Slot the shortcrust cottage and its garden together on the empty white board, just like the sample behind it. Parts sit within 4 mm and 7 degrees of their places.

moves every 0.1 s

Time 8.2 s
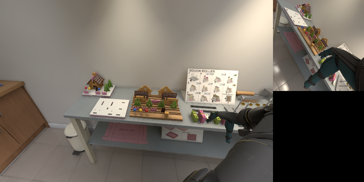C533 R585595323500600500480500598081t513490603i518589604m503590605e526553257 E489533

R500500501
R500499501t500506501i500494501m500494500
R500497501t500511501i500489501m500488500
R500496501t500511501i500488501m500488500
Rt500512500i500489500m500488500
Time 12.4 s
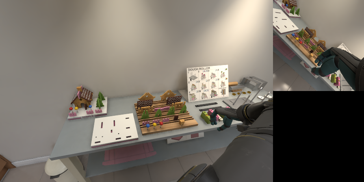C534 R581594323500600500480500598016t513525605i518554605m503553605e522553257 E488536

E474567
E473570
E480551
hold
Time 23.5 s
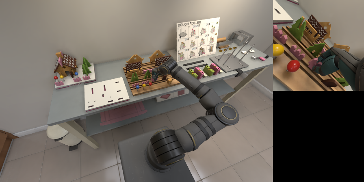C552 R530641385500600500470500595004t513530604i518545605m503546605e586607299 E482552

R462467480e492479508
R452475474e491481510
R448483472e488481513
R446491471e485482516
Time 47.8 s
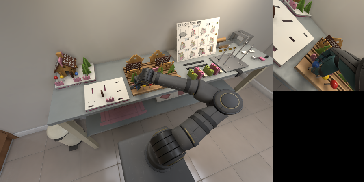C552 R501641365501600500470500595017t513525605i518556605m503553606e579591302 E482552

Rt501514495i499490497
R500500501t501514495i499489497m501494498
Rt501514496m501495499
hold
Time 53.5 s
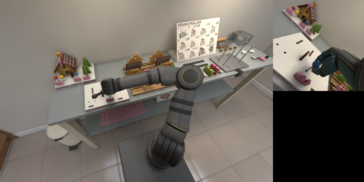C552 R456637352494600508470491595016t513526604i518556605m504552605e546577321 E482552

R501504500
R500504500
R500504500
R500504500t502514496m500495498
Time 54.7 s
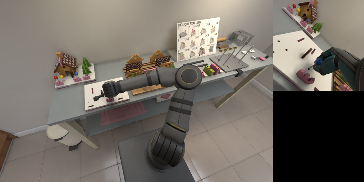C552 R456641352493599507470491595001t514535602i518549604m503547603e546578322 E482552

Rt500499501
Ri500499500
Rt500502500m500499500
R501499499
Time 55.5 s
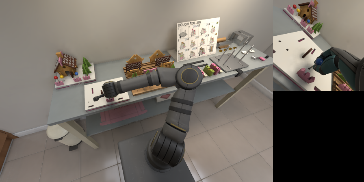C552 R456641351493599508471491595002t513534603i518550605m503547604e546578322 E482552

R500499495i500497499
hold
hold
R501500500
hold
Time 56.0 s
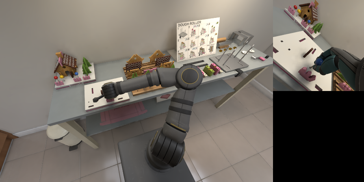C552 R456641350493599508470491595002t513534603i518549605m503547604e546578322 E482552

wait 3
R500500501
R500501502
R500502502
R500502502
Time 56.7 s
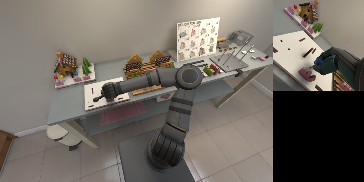C552 R456641350493599507470491595002t513534603i518549605m503547604e546578322 E482552

R500502502
R501502503
R501503503
R501503503
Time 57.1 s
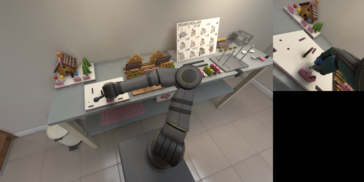C552 R456642351493599508470491595002t513534603i518549605m503547604e546578322 E482552

R501503502
R501503501t501503499
hold
R500503500
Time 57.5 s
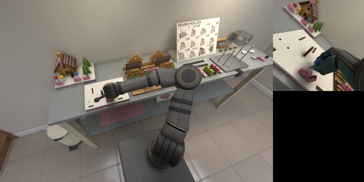C552 R456643351493599507471491595001t513534603i518549605m503547604e546579322 E482552

R500503500t501502500
R500503500
R500503501
R500503501t501503499m500499500
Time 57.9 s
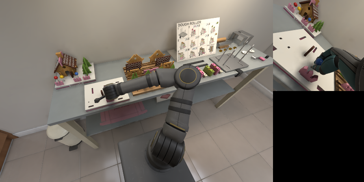C552 R456645351493599508470491595002t514534603i518549605m503547604e546579323 E482552

R501503501
hold
hold
R500500500
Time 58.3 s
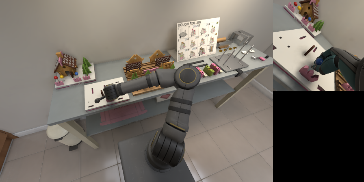C552 R456645351493599508470491595001t514534603i518549605m504546604e546579323 E482552

hold
hold
R500499501t500501500i500499500
R499499502t500499500i500499500
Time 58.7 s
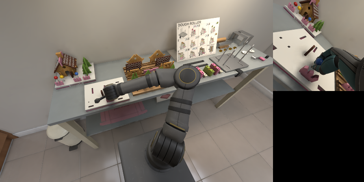C552 R456645351493599508470491595001t514534603i518550605m504546604e546579323 E482552

Ri500501500m500501500
Ri500500499
R500498501i500501500
R499497501499500499500
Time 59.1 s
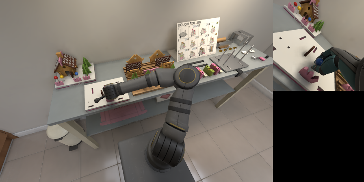C552 R456645352493599507470491595003t514533603i518550605m503546604e545579323 E482552

R499496502t500494500i500506500m500507500
R498495502498500498500t500496500i500503500m500505500
R499494502498500498500t500490501i500508501m500510501
R499493501498500498500t499494501i500503501m500505501
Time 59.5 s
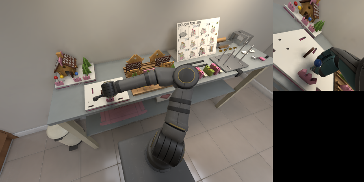C552 R455643352495600505470494595017t514526604i518557605m503554605e544579323 E482552

R500492501498500498500t499490501i500508501m500509501
R500490501498500498500i500504500
R500488501497500498500t500494500
R499486501497500497500
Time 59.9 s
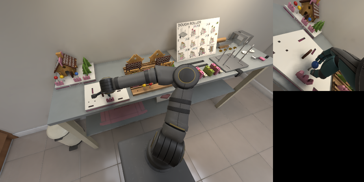C552 R455639352498600502470497595031t513518604i518561605m503561606e544578322 E482552

R500485501
R500485500498500498500
R501488500e501501500
R501492501
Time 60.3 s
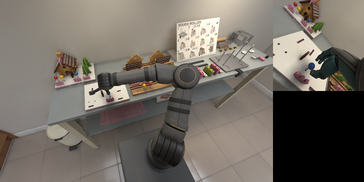C552 R455635352500600500470500595032t513517604i518561605m503562606e543577322 E482552

hold
hold
R500500500
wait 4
R499500501500500498500
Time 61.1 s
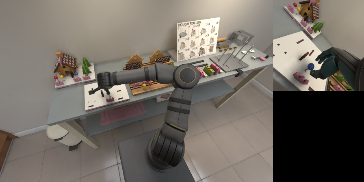C552 R455634352500600500470500595032t513517604i518561605m503562606e543577322 E482552

R497502501499500496500
R495507501499500493500
R495511501499500492500
R497514501
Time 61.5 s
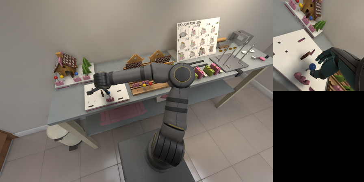C552 R454636353507600499470503595032t513517604i518561605m503562606e538577323 E482552

R499515501
R500510500
R500505500
R501501500499500500500
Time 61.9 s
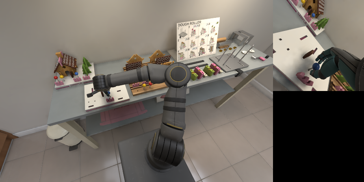C552 R454640353509600499470504595032t513517604i518561605m503562606e537577324 E482552

Rt500503500i500497500m500497500
Rt500505500i500495500m500494500
Ri500495500
Rt500504500i500495500m500494500
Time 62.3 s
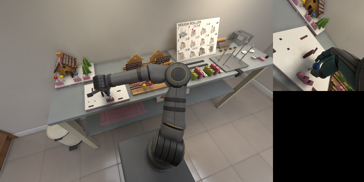C552 R454640353510600498470505595024t513521604i518557605m503557606e537578324 E482552

Rt500503501i500495500m500494500
Rt500503501i500494500m500494500
Rt500499500i500494500m500500499
Rt500505499i500498499m500498499
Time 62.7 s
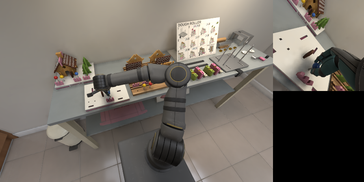C552 R454640353510600498470505595019t513521605i518552606m503553606e537578324 E482552

Rt501512497i499496498m500497498
Rt501514497i499495498m500495499
hold
R501500500501500501500t501512497i500493498
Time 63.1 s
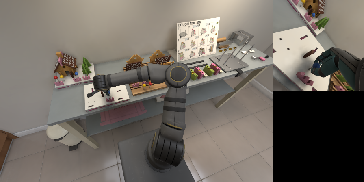C552 R454640353510600498470505595017t513523605i518553605m503553606e537578324 E482552

R502500500501500503500m501494498
R503499500501500505500
R503499500501500506500
R504499500501500506500
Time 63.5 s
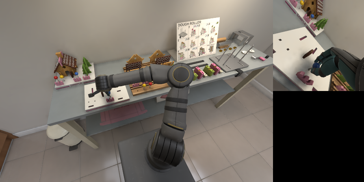C552 R454640352505600499470502595017t513523605i518552605m504553606e540578323 E482552

R503500500500500505500
hold
R501500501500500501500
hold
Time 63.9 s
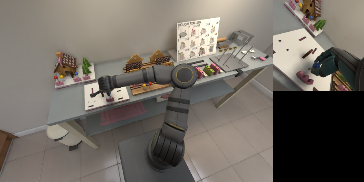C552 R455640352500600499470501595017t513523605i518552605m504553606e542578323 E482552

hold
Rt500506499i499497499m500497499
Rt500501500i500500501m500499500
Rt500499500i500501500m500501500
Rt500499500i500502500m500502500
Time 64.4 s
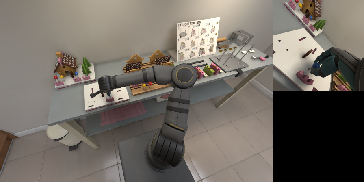C552 R455640352500600499470501595020t513521605i518553606m504554606e542578323 E482552

Rt500498500m500503500
Rt500497500i500503500m500503500
Rt500494499i500507499m500508499
Rt500496499m500506499
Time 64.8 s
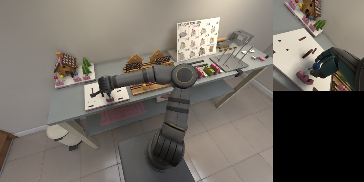C552 R455640352500600500470501595029t513517605i518558605m504559606e542578323 E482552

Rt500498500i500505500
hold
R500496500t500501500
R500491500
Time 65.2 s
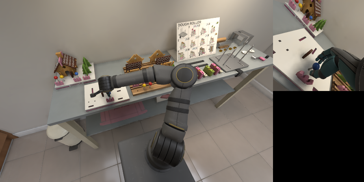C552 R455640352500600499470501595033t513517605i518562605m504562605e542578323 E482552

R501486500
R501484500e503499499
R501486500
hold
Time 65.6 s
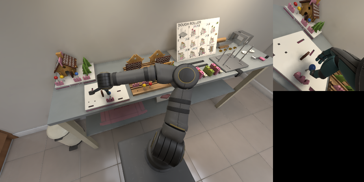C552 R455635352500600499470501595032t513517604i518562606m504562605e543577322 E482552

hold
hold
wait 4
R502496502
R506492503
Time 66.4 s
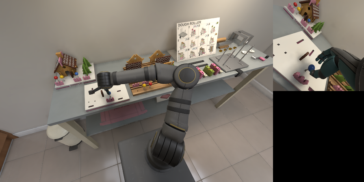C552 R455634353500600500470501595032t513517604i518562606m504562605e543577322 E482552

R516492509
R527496515
R539500521
R547503524t500503500i500496500m500497500e540511487
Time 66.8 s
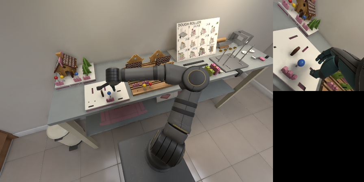C552 R466633358500600500470501595032t513517604i518562606m504562605e551578319 E482552

R551504526t500505500i500494500m500495500e542515485
R552505527m500495500e540517484
R552505527t500504500i500495500m500495500e536516482
R550505527501500500500t499500500i499499500m500499500e532514481
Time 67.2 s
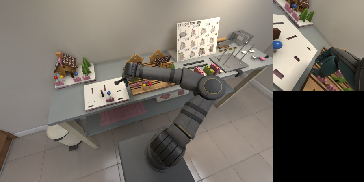C552 R484634368500600499470501595021t513522604i518555606m504556605e565583314 E482552

R546506524t500505499i499496499m500499499e527514483
R538508520t500501500i500499500m500498500
R525510514t500502500i500497500m500499500
R513511508t500506499i500495499m500497500
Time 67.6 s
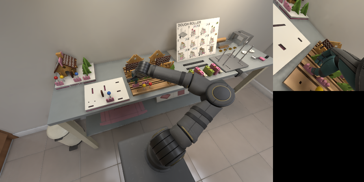C552 R497638374500600500470500595017t513524604i518553605m504555605e573588308 E482552

R505508503t500501500i500501500m500499500
Ri500502500
hold
hold
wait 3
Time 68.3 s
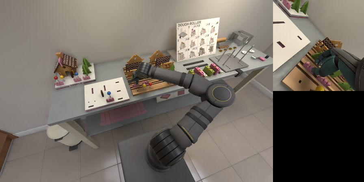C552 R498639375500600500470500595016t513525604i518554605m504553605e574589308 E482552

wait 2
R499504501
R498508502
R498516501
R498520501t500502500i500498500m500498500
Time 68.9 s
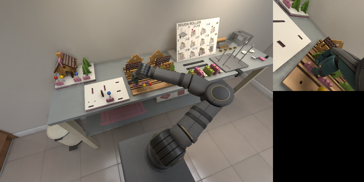C552 R497642375500600500470500595016t513525604i518554605m504553605e574589309 E482552

R500520501t500504500i500496500m500496500
R500515501i500495500m500495500
R500508500t500504500i500495500m500495500
Rt500504500i500495500m500495500
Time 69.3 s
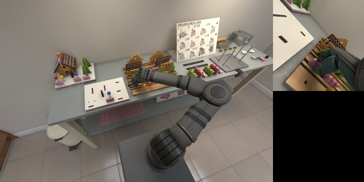C552 R497648375500600500470500595007t513529604i518549605m504549605e574590310 E482552

Rt500499500i500495500m500495500
R500500500499500500500t499500500i500497500m500499500
Rt500506498i500497499m500499499
Rt501513496i500496498m500499499
